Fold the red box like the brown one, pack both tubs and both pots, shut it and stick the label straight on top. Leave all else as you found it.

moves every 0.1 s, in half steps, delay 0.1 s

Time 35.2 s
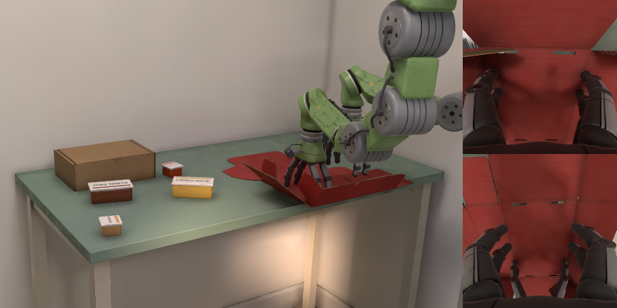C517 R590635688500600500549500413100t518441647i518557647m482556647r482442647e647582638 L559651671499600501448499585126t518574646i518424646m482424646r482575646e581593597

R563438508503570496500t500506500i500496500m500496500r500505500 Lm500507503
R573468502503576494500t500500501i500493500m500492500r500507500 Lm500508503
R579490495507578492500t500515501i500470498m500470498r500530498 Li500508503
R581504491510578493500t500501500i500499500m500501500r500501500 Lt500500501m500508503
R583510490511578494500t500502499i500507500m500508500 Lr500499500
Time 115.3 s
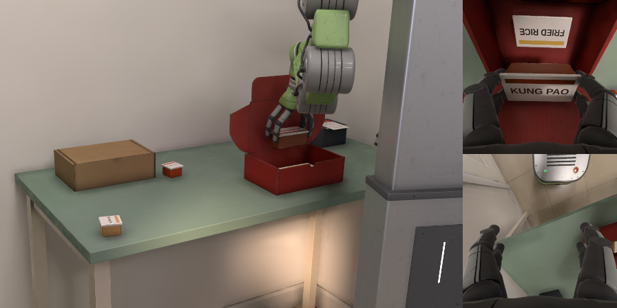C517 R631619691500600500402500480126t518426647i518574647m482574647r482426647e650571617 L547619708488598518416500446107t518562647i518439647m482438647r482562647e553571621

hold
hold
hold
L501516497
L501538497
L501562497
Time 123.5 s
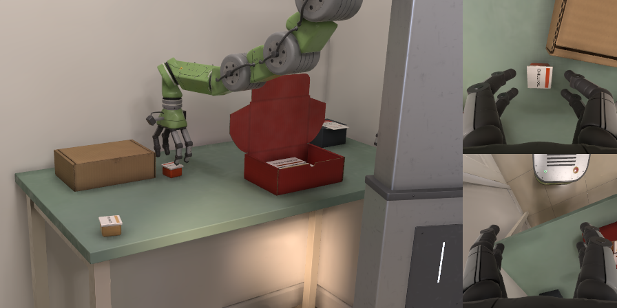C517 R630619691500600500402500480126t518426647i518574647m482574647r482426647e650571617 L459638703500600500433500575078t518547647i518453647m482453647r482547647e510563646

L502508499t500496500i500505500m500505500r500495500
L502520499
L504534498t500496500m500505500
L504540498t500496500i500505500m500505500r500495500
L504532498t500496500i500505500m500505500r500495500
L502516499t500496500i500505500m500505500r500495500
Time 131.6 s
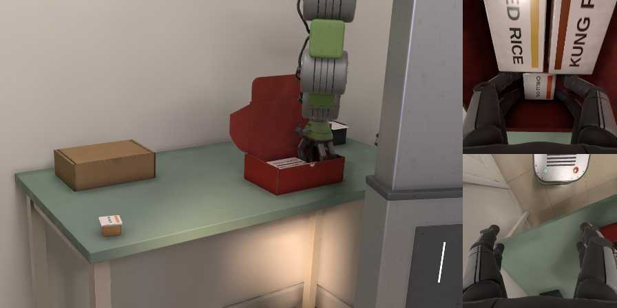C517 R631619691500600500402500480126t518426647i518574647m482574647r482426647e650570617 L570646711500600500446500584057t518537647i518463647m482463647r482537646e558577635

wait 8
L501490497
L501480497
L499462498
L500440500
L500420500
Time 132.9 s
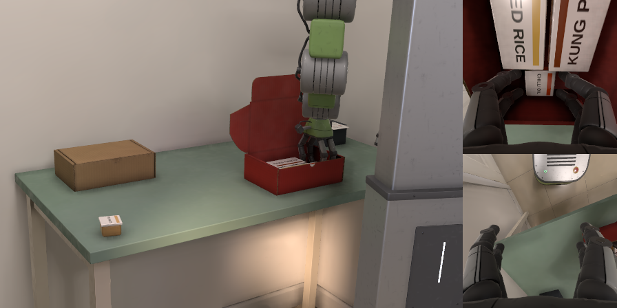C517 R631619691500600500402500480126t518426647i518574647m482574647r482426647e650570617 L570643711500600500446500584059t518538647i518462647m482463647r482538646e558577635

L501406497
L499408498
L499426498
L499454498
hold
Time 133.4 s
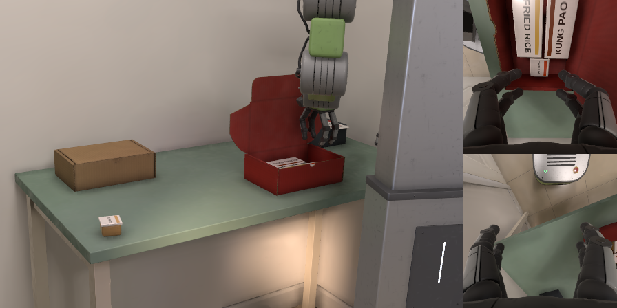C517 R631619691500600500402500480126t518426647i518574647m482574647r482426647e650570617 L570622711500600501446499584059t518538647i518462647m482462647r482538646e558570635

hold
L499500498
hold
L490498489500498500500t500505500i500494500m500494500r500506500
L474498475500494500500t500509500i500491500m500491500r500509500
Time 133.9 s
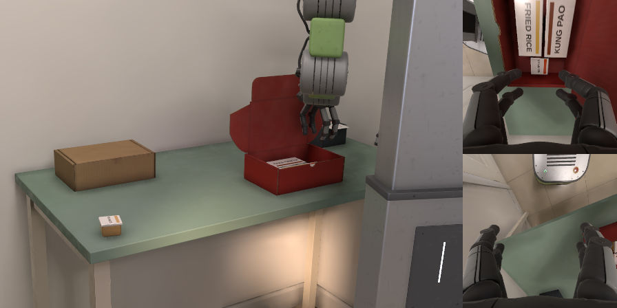C517 R631619691500600500402500480126t518426647i518574647m482574647r482426647e650570617 L570619711500600500446500584059t518538647i518462647m482462647r482538646e558569636

L450498456500486500500
L429498438500480500500i500495500m500495500r500505500
L414500427500476500500
L408500424500476500500
L405500428498474501500
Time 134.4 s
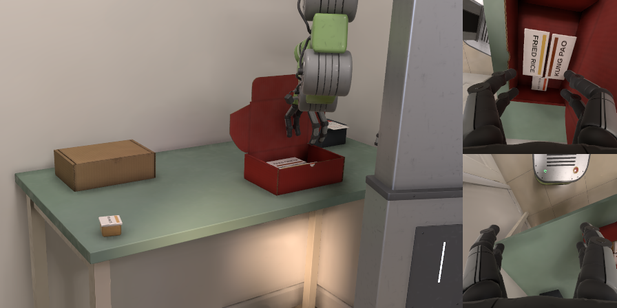C517 R631619691500600500402500480126t518426647i518574647m482574647r482426647e650570617 L557619700500600501436500577077t518547647i518454647m482454647r482546647e554571623

L403500436498474501500
L398500448498474501500
L392500457498474501500
L389500461498476501500
L391498460498476501500
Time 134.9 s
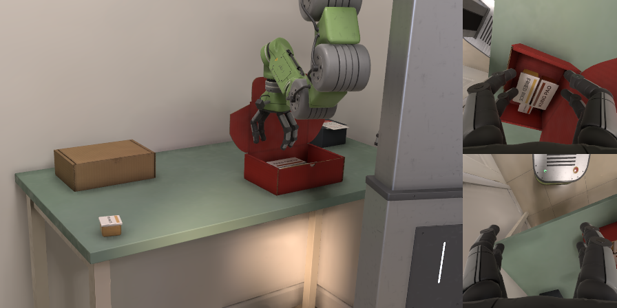C517 R631619691500600500402500480126t518426647i518574647m482574647r482426647e650570617 L531619685501600500420500560077t518547647i518453647m482454647r482547647e549572611

L393498452498476501500
L397498446499478503500
L399498438499478503500
L403498436501480502500
L406498429501480502500
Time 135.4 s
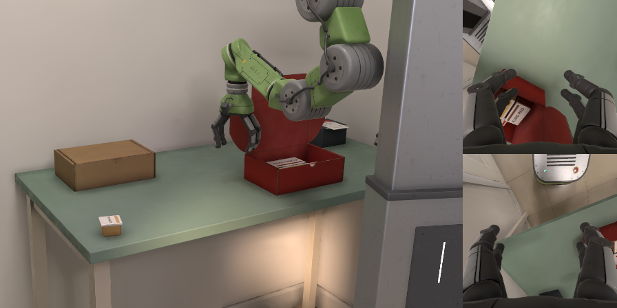C517 R631619691500600500402500480126t518426647i518574647m482574647r482426647e650570617 L504619672501600500409501542077t518547647i518453647m482454647r482547647e545572609

L413500424499480503500
L418498417499478503500
L424498411499478503500
L431498403499478503500
L438500399499476503500
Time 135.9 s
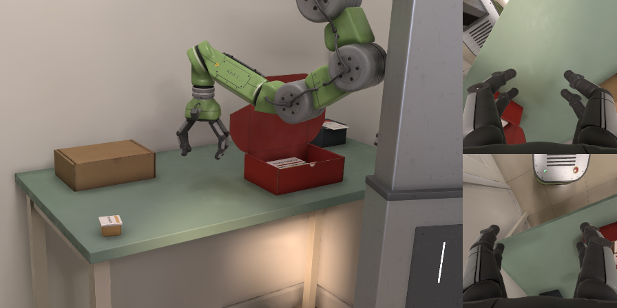C517 R630619691500600500402500480126t518426647i518574647m482574647r482426647e650570617 L482619652501600501403501525077t518547647i518453647m482454647r482547647e542572607

L442500397498476501500
L443500396498476501500
L441498400498474501500
L433498407499474503500
L421498415499474503500
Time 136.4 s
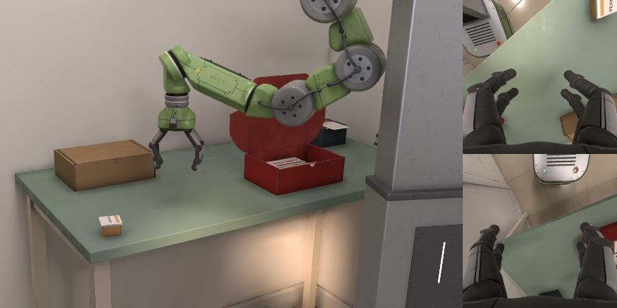C517 R631619691500600500402500480126t518426647i518574647m482574647r482426647e650570617 L467619627501600501400501503077t518547647i518453647m482454647r482547647e538573603

L414500419498474501500
L410498423498474501500
L408498424498476501500
L415506429499478503500
L428522441499480503500
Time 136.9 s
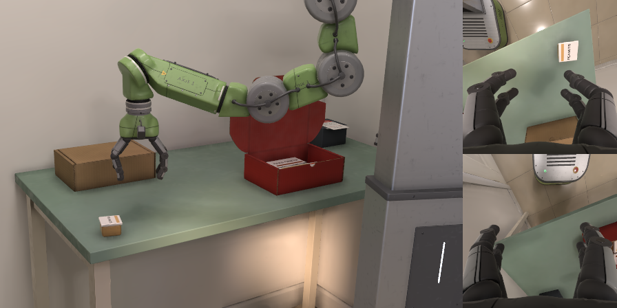C517 R630619691500600500402500480126t518426647i518574647m482574647r482426647e650570617 L445620606501600501402501481077t518547647i518453647m482454647r482547647e520570600

L447546455499484503500
L465570471499490503500
L479576482499494503500
L487564489
L492540493499498503500
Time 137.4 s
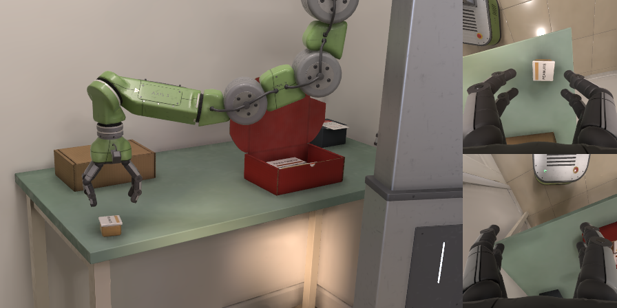C517 R630619691500600500402500480126t518426647i518574647m482574647r482426647e650570617 L432633595501600501405501469077t518547647i518453647m482454647r482547647e509571597

L496518497
hold
hold
hold
hold
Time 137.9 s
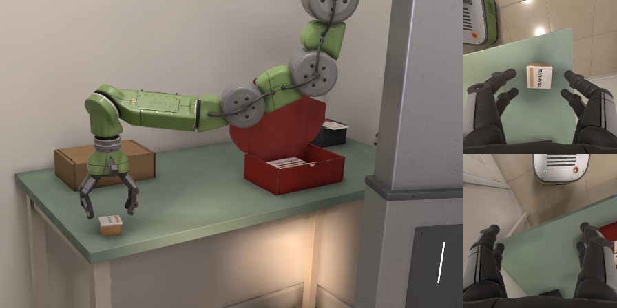C517 R630619691500600500402500480126t518426647i518574647m482574647r482426647e650570617 L431638594500600501405500468077t518547647i518453647m482454647r482547647e508573597

hold
L504498500
hold
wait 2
L502508499t500495500i500505500m500505500r500495500
L502520499
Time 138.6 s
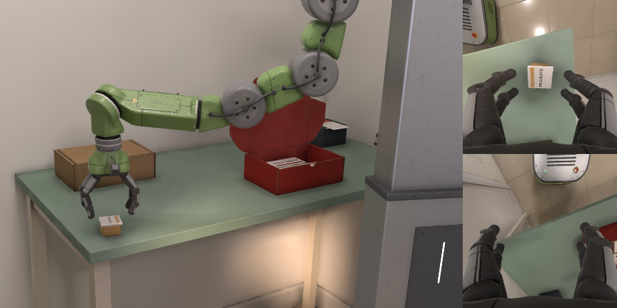C517 R630619691500600500402500480126t518426647i518574647m482574647r482426647e650570617 L431638594500600501405500468077t518547647i518453647m482454647r482547647e508573597

L502534499t500495500r500495500
L502542499t500495500i500505500m500505500r500495500
L502534499t500495500i500505500m500505500r500495500
L502516499t500495500i500505500m500505500r500495500
Lt500495500i500505500m500505500r500495500
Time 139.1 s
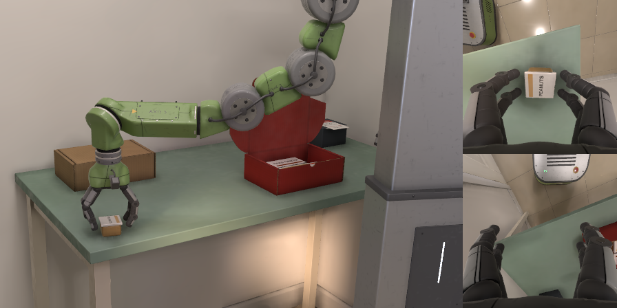C517 R630619691500600500402500480126t518426647i518574647m482574647r482426647e650570617 L431646594500600501405501468063t518539647i518460647m482460647r482540647e508574597

Lt500495500i500505500m500505500r500495500
L502498499t500495500i500505500m500505500r500495500
Lt500495500i500505500m500505500r500495500
Lt500495500i500505500m500505500r500495500
Lt500495500i500505500m500505500r500495500
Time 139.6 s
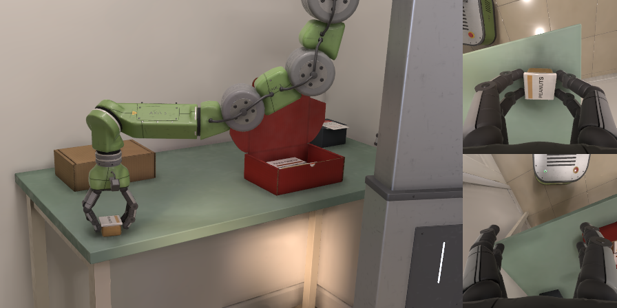C517 R630619691500600500402500480126t518426647i518574647m482574647r482426647e650570617 L431647595500600501405500468048t518531647i518467647m482467647r482533647e508575597

Lt500495500i500506500m500505500r500495500
Lt500500499i500501500m500501500r500499500
Lt500495498i500507498m500506498r500494498
L502496499t500491498i500513497m500512497r500488497
L502484499t500488497i500517495m500517495r500484496
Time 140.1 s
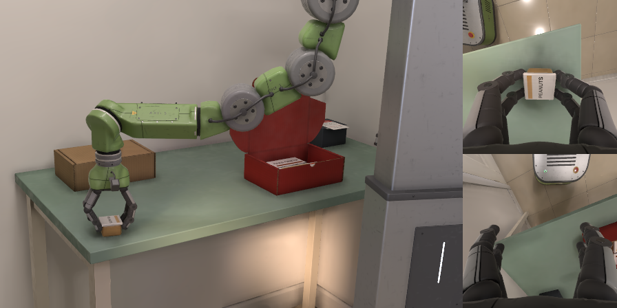C517 R630619691500600500402500480126t518426647i518574647m482574647r482426647e650570617 L431647595500600501405500468043t518529646i518470647m482470647r482529647e508575597

L502466499m500516496
L502438499
L504412503
L515400510500504500500
L527404522500510500500
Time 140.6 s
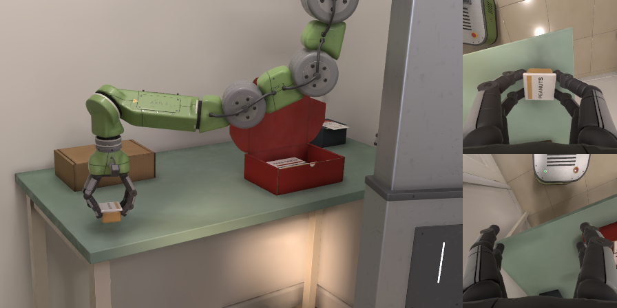C517 R630619691500600500402500480126t518426647i518574647m482574647r482426647e650570617 L431636595500600500405500468041t518528646i518471646m482471646r482528646e509572597

L549426542499518498500
L568448561499526498500
L584474573501530497500
L588490578502532499500
L589498580501534497500
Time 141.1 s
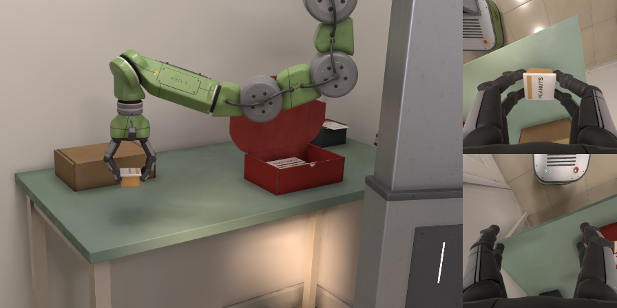C517 R630619691500600500402500480126t518426647i518574647m482574647r482426647e650570617 L444619606499600500401499484041t518528646i518471646m482471646r482528646e521570601

L589500580501534497500
L587500583501534497500
L581500586502534499500
L573500592502534499500
L566500599501534497500
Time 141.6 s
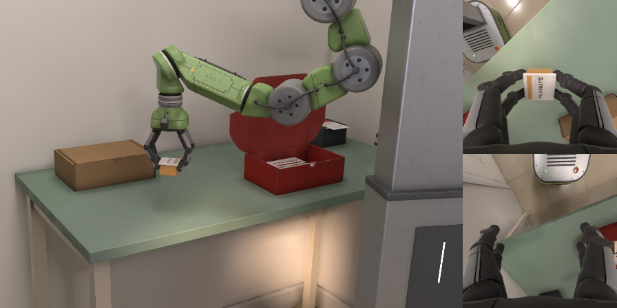C517 R630619691500600500402500480126t518426647i518574647m482574647r482426647e650570617 L466619628499600500401499514041t518528646i518471646m482471646r482528646e538572603

L562500601501532497500
L564502600501532497500
L570500594502532499500
L575498592502530499500
L583498585502530499500
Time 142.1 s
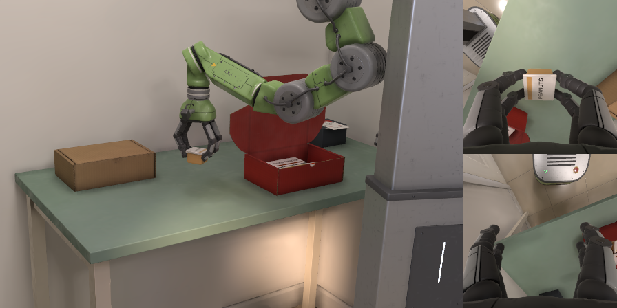C517 R630619691500600500402500480126t518426647i518574647m482574647r482426647e650570617 L482619653499600499409500541041t518528646i518471646m482471646r482528646e542572607

L589500580501530497500
L596500571501530497500
L600500565501530497500
L601500560502530499500
L604500556502530499500
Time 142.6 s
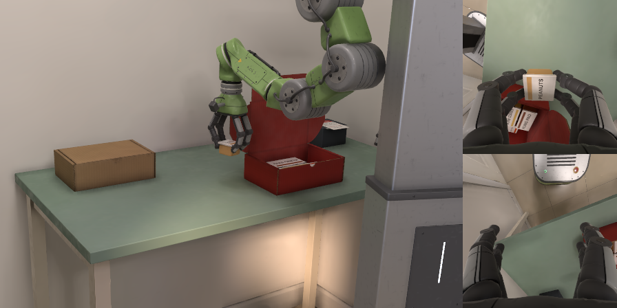C517 R631619691500600500402500480126t518426647i518574647m482574647r482426647e650570617 L504619673500600499423500563041t518528646i518471646m482471646r482528646e545571610

L607498552504532498500
L605498549504532498500
L587500540501528497500
L563500530499520498500
L533500516501512497500
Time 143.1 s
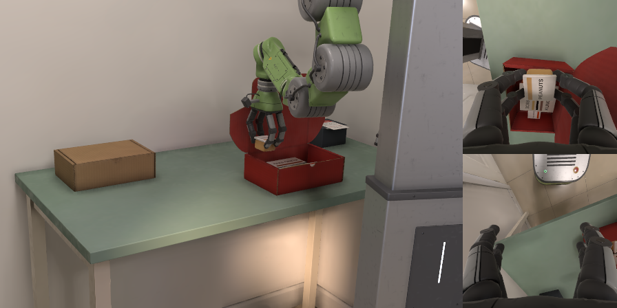C517 R631619691500600500402500480126t518426647i518574647m482574647r482426647e650570617 L529619686499600500442500582041t518528646i518471646m482471646r482528646e549571613

L514498504
hold
hold
hold
hold
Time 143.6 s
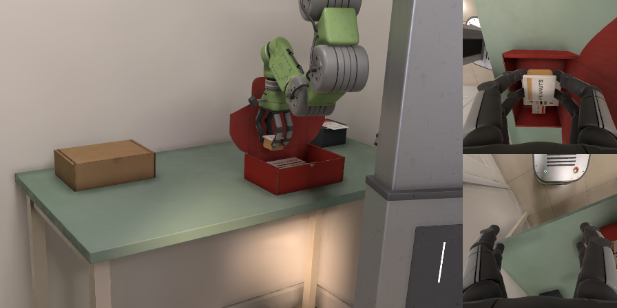C517 R631619691500600500402500480126t518426647i518574647m482574647r482426647e650570617 L534619688500600500446500584041t518528646i518471646m482471646r482528646e549571614

L500500500
L499500498
hold
hold
hold
L499514498
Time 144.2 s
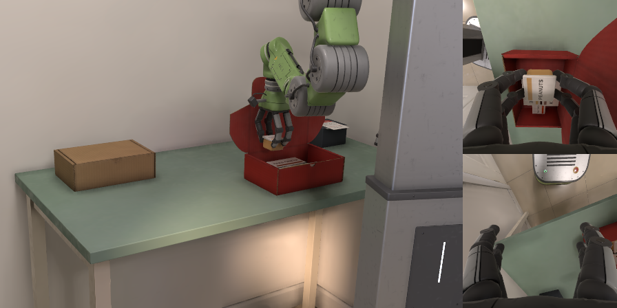C517 R631619691500600500402500480126t518426647i518574647m482574647r482426647e650570617 L534619688501600500446500584041t518528646i518471646m482471646r482528646e549571614

L499532498499500503500
L499556498
L499570498499500503500
L498574496497500504500
L499568494498500505500
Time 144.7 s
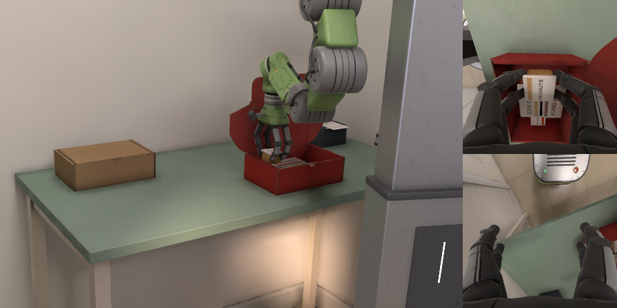C517 R631619691500600500402500480126t518426647i518574647m482574647r482426647e650570617 L533632688499600499446500584041t518528646i518471646m482471646r482528646e549575614

L500556496
L500546496
L499534498
L499526498502500499500
L502516499
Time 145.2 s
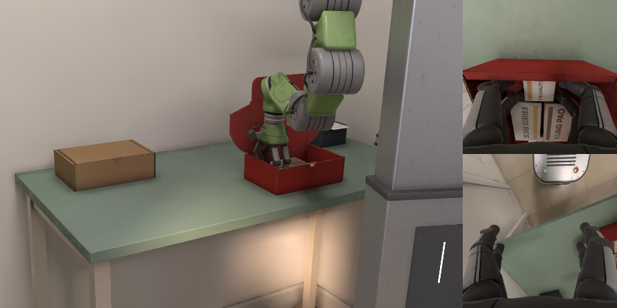C517 R631619691500600500402500480126t518426647i518574647m482574647r482426647e650570617 L533645688497600498446500584041t518528646i518471646m482471646r482528646e550580613

L501508497503500496500
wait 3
Lt500495499i500508499m500508499r500493499
Lt500499500i500501500m500501500r500499500
Lt500501500i500499500m500499500r500501500
Lt500502500i500498500m500499500r500502500
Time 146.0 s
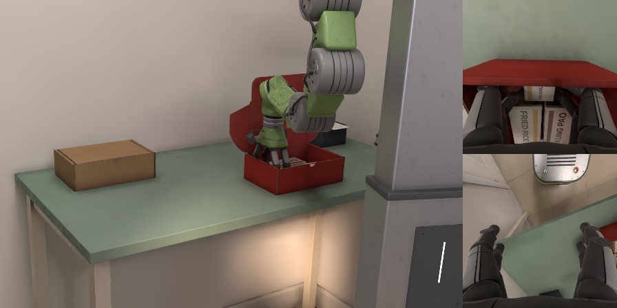C517 R631619691500600500402500480126t518426647i518574647m482574647r482426647e650570617 L533646688499600499446500584042t518528647i518470647m482470647r482529647e550580613

Lt500502500i500498500m500498500r500502500
Lt500502500i500497500m500497500r500502500
Lt500508500i500492500m500493500r500507500
Li500491500
Li500491500
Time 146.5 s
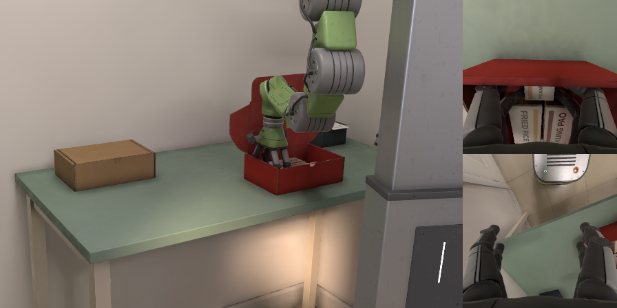C517 R631619691500600500402500480126t518426647i518574647m482574647r482426647e650570617 L533646688499600499446500584050t518533647i518466647m482467647r482532647e550580613

Li500494499
L502500499i500498500
Li500502500r500501500
Li500503500
Li500503500
Li500502500
